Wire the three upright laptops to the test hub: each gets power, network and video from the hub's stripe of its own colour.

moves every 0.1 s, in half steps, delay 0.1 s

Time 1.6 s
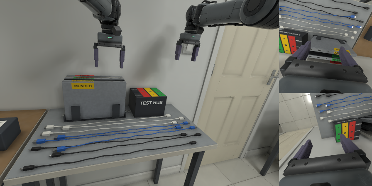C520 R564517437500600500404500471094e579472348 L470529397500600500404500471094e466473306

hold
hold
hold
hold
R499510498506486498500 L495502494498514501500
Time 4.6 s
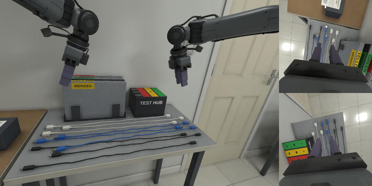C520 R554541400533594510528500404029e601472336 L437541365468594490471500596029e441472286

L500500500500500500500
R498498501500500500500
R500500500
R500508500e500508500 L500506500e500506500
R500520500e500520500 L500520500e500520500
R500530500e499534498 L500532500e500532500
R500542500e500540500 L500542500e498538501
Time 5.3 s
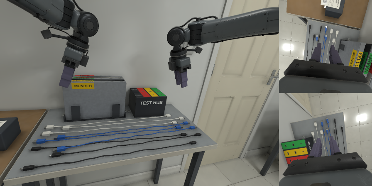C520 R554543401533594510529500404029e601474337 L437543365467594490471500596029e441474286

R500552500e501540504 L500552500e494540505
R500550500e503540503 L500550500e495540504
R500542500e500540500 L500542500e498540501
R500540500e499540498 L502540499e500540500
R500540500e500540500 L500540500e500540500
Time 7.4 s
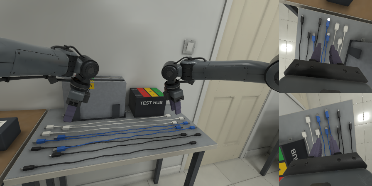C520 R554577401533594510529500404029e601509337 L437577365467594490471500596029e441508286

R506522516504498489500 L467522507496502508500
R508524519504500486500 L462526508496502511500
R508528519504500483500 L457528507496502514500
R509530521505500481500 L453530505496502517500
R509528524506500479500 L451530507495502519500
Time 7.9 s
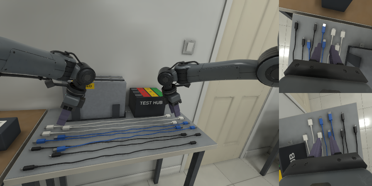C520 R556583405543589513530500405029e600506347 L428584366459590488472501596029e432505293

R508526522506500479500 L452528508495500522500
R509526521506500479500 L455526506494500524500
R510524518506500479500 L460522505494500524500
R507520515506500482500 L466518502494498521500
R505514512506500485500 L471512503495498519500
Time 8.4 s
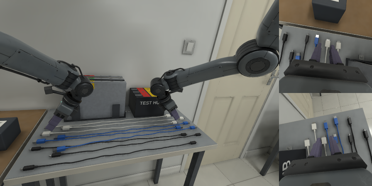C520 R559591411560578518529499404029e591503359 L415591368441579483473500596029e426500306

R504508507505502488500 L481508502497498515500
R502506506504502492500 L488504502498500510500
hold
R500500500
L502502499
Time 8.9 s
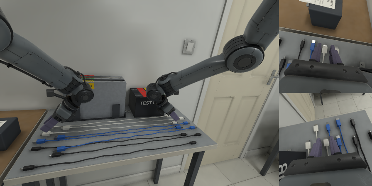C520 R559593413568571520528500404029e583501363 L410593369432571480472500596029e428498313

hold
hold
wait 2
R499502498
hold
hold
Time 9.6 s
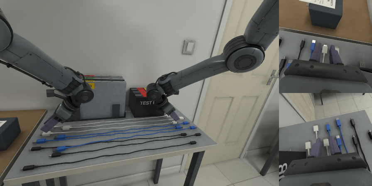C520 R559593413568571520529500404029e583502363 L410593368432571480472500596029e428499313

hold
R501508502 L500508500
R501516502 L498516501
R498522501 L500522503
R498524501499500498500 L501524502
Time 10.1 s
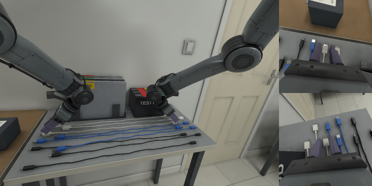C520 R559596413568571520528500404029e582501363 L410596369432571480472500596029e428499314

R500520500 L500520500
R500512500 L498514501
R501506502
hold
hold
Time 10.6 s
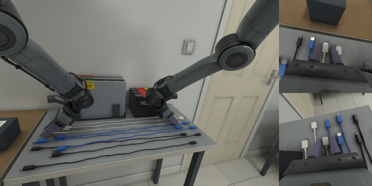C520 R559599413568570520528499404029e577501364 L410599369432571480472500596029e431499317

R500502500501498502471 L499500498500500500471
hold
hold
L500500500
R501502502
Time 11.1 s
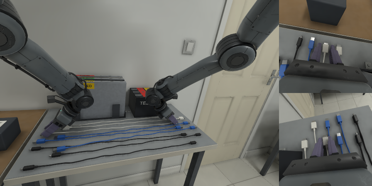C520 R559599413568570520529499404019e577501364 L410600369432571480472500596027e431499317

hold
hold
hold
R496498501507510512500 L508490504511490494500
R490490500512518524500 L518478509521482488500
R486482499514522527500 L525468511527478486500
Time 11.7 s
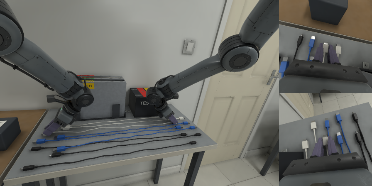C520 R558598413563575519522506403019e583502362 L412597370437575481465494594019e429499313

R486476496514522527500 L530462514527478486500
R483472496514522527500 L535454518525480487500
R482466497515522524500 L539448519525480487500
R479462499515520524500 L543444521528478487500
R477462501514520527500 L545440523528478487500
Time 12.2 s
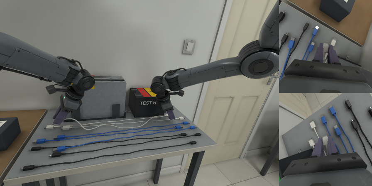C520 R554591412548586519500521402019e593504356 L421586374449586490447479582019e427501302

R476460499514520527500 L547436526525480487500
R474456500513520525500 L550434529525480487500
R471454506513520525500 L551432530527480486500
R469452507514522527500 L551430533527480486500
R469450510514522527500 L552428538525478487500
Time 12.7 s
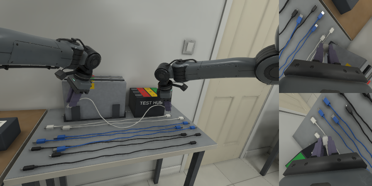C520 R546577413527593524472531409019e601506347 L435565382463593506427468560019e435506292

R467450514513522525500 L554428541525478487500
R464452519513522525500 L553430545527480486500
R462454523515520524500 L551434549527480486500
R460456528516520526500 L552438553525478487500
R461458535516522526500 L553442560525478487500
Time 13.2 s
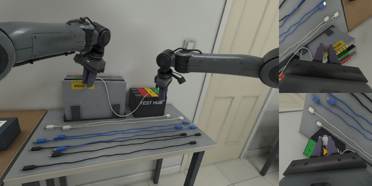C520 R537565417512594531449533421019e601507343 L448548393472594521414466538019e441508294

R458466540514522527500 L551450564527480486500
R454474545514520527500 L549460569527480486500
R454484551514520527500 L547474575527480486500
R456492557514520527500 L543486581527480486500
R455500558514520527500 L540498583527480486500
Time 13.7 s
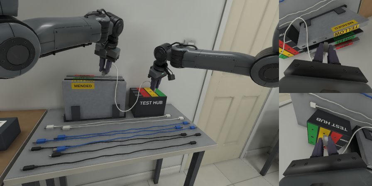C520 R524558432494589545425526439019e594507346 L463537415479589541404473509019e442505310

R453506559514520527500 L538506583526480484500
R458510558514520527500 L532514580526478484500
R462512557514522527500 L530518577527478486500
R467514551516522526500 L525518568527480486500
R470512543516520526500 L519518557527480486500
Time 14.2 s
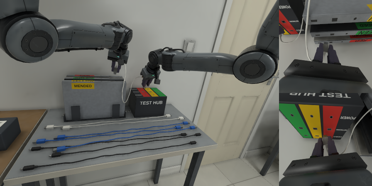C520 R513560448483579559409511459019e584507350 L472540436481579558402488484019e444501323

R480510529513518523500 L515514540525482487500
R488506517511516520500 L508510525522484489500
R494504508507510515500 L502506512513490494500
L501502504506496498500
R501500502501502502500
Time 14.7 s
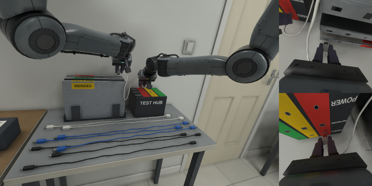C520 R509562452479571567404500471019e580507349 L474542443479571567404500471019e445500326

R500500500 L500502500
hold
hold
hold
hold
R498504501 L502502499499500498500
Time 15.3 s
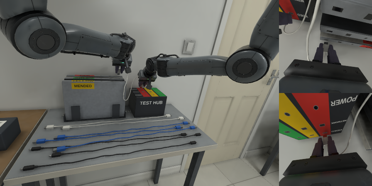C520 R509562452479571568404500471019e580507349 L474542443479571567404500471019e445500326

R497506500497498500500 L502506499
R497508500 L500508500
R500508500 L500508500502500499500
R500508500 L500508500
R500510500 L499510498
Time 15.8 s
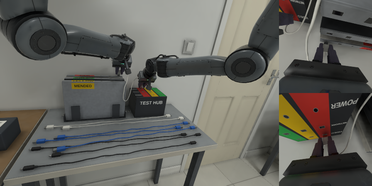C520 R509564452479572567404500470019e579507349 L474544443480571567404501471019e446500325

R500512500 L500512500
R502516499 L500516497
R502524496 L502522493
R502530493 L502530490
R502534490 L504532489
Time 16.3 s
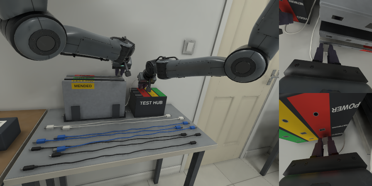C520 R509565452479570568404499471019e579507349 L474546443480570569404501470019e446500324

R503534487 L504530489
hold
hold
R502518490 L502518493
R501508494 L502508496
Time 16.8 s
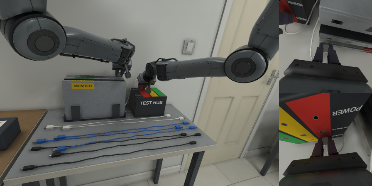C520 R509567452479569569404499471019e579508348 L474547443479569569404501471019e446501324

R500502497 L500502497
R502498499 L500498500
hold
R502496499
hold
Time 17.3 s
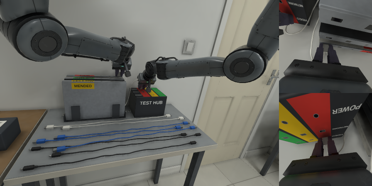C520 R509567452479571567405499470019e578507349 L474547443480571567404501471019e447501325

hold
R500500500
hold
hold
L500498500
R502500499500500500510 L500498500500500500510
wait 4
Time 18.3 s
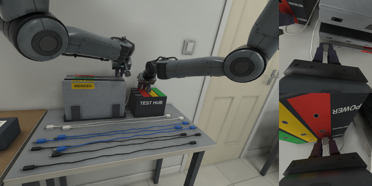C520 R509566452479571567404499470029e578507349 L474546443480571567404501471027e447501325

hold
R502498496499500496500 L499500493495502504500
R509492482499498486500 L501494476486510511500
R517488468495494475500 L501488460478516518500
R526488456493492469500 L498486447474516519500
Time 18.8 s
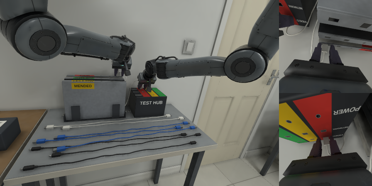C520 R510565450483574566405506469029e581507349 L474545439479574563403494476029e444500324

R534486454492490468500 L494484440473516520500
R540484451489488468500 L489484434473518517500
R546486449486488467500 L484488427473520517500
R550490448483486470500 L479494424472520516500
R553492451480484473500 L476500427470520514500
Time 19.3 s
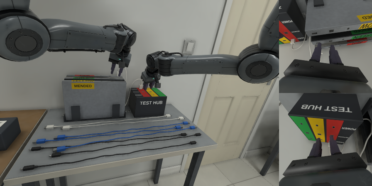C520 R521561436500582557415530457029e592506351 L471541421475584547404473497029e438502317

R558496454480482475500 L471508428472520513500
R558502457479480478500 L468514430473522514500
R558510463476478481500 L462522433473522514500
R557516468476478484500 L460530439472520513500
R556520474477476485500 L457538445472520513500
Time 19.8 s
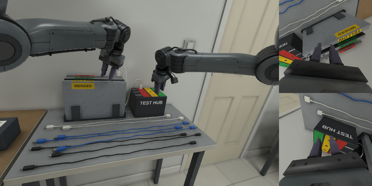C520 R535561425509590542430535438029e600506346 L464544404472591532409464522029e437505307

R556524480479474487500 L458544449473520512500
R555530485478474489500 L455550454473520512500
R552534491480472491500 L453554459472520513500
R550536495481470490500 L452558464472520513500
R548540499482470491500 L453560469472522510500
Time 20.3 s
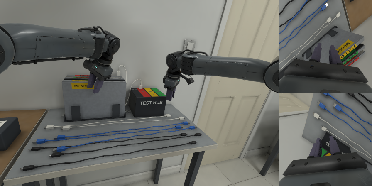C520 R550569420511596525452527416029e599509335 L452557390465593513421463549029e437506299

R545542504484470493500 L454560473472522510500
R542542507485470491500 L454560476473522512500
R540540511487468490500 L456560482473522512500
R539540512487468490500 L457558486473522512500
R534540513487468490500 L461556488475522513500
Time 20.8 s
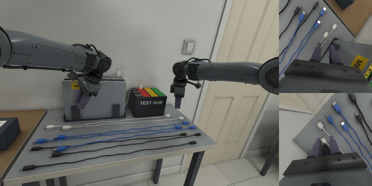C520 R564581421514598512485515402029e596509337 L438575383455589496439473575029e434504303

R530538514488468489500 L461554488475520513500
R527536514491468489500 L465550492475520513500
R524530514493468488500 L471542496473520514500
R520524512493470488500 L473534499473520514500
R516520510493474488500 L477526501475520513500
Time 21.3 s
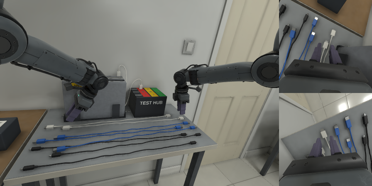C520 R571590425521597508513506401029e598507345 L429588380443581485457486589029e434502313

R511514507494480492500 L486516501475520513500
R507506505496488495500 L490508500478516511500
hold
hold
R499502498500500500500 L499500498
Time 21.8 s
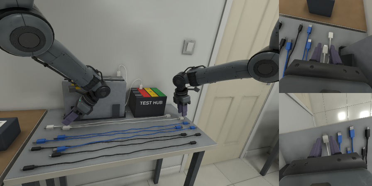C520 R574593427527596508529500404029e599505350 L425592381433571479471500596029e439499324

hold
hold
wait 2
R498498501
hold
hold
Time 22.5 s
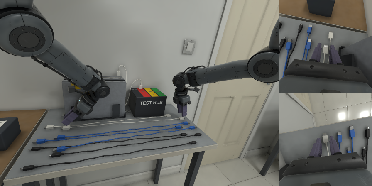C520 R573593427527596508529500404029e599505351 L425592380433571479471500596029e439499324

hold
R499504498 L500502500498500501508
R499506498 L500506500
R500508500 L501508502
R500510500 L500510500
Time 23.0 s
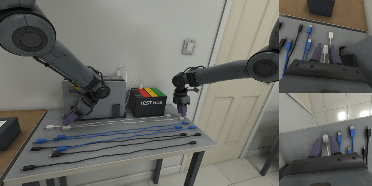C520 R573594427526596508529500404029e599505351 L425593380432571479471501596029e440499325

R500512500 L500512500
R500514500 L500512500501500502500
R500516500 L500516500
R500518500 L500518500
R500514500 L500514500
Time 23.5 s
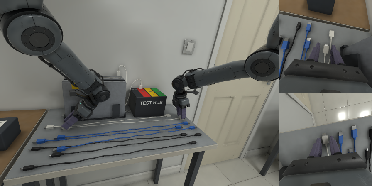C520 R573598426527596508529500404029e598505352 L424597380432570479471500596037e443498327

R500512500 L500510500
L500506500
hold
hold
R500500500501500502471 L500500500500500500463
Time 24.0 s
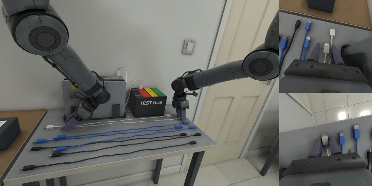C520 R573600427527596508529500404029e597505353 L424598380432570479471500596037e445498329

hold
hold
hold
hold
hold
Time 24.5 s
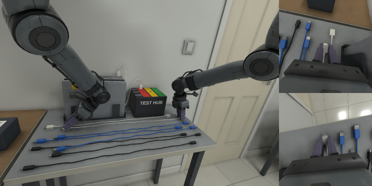C520 R573600427526596508529500404018e597505353 L424598380432570479471500596019e445498329

hold
R500494500
R500488497500496500500
R502490493500488500500
R502494490499480498500
R504500489500478500500
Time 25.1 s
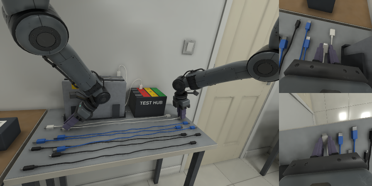C520 R573598425526596510537500407018e600505351 L424598380432570479471500596019e445498329

R505506491500482500500
R502510493500490500500
R500508500500496500510
R498506501
R500502500
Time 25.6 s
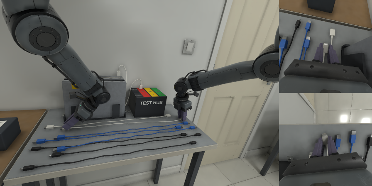C520 R574600424524596513546500411019e603504351 L424598380432570479471500596019e445498329

hold
R500498500500500497500
R501494502507500486500
R501488502515500474500
R500484500516500469500
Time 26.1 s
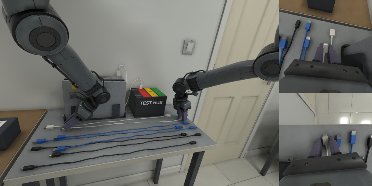C520 R574599424534592518546500411028e604503353 L424598380432570479471500596019e445498329

R500480500516500466500
R500480500517500468500
R502482499516500469500
R502484499514500473500
R498488501511500478500
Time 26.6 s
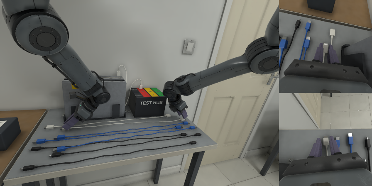C520 R574594424559575531546500411028e600500362 L424598380432570479471500596019e445498329

R500494500505500488500
R500498500
hold
hold
R500506500500504500500
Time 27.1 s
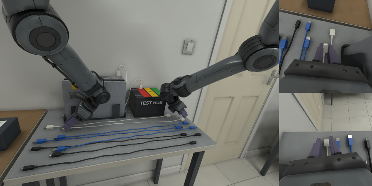C520 R574593424563571532546500411028e598499364 L424598380432570479471500596019e445498329

R499514498500508500500
R497518500500510500500
R499520498500508500500
R500518500500506500500
R500516500
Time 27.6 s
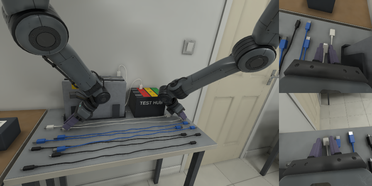C520 R574598424565571528539500408028e591501363 L424598380432570479471500596019e445498329

R500512500
R500508500
hold
hold
R500500500500500500471
hold
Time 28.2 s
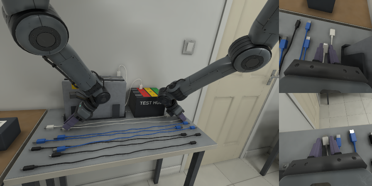C520 R574600424565571527539500408028e589501363 L424598380432570479471500596019e445498329

hold
hold
hold
hold
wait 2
R499496498506506511500 L509492498509494495500
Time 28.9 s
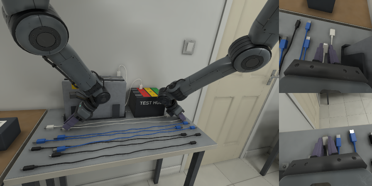C520 R574600424565571527539500408019e589501363 L424598380432570479471500596019e445498329

R497490497511514522500 L516482497518488490500
R498484494513518525500 L520474496524484488500
R496478498513520525500 L527466501525482487500
R494474502514520527500 L528458505525480487500
R494470505514520527500 L530454509525478487500
